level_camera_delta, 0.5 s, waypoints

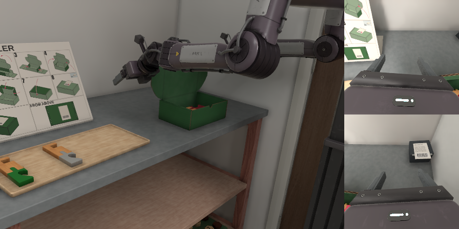R 175 264 1472, -69 58 44, 54 0 84, 90. L -136 265 1121, -52 57 63, 77 0 64, 90. Base. Camera 422, 2 32 95, 100 -8 0

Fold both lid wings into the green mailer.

R494501482500501501500 L511500512500502500500 B500500500
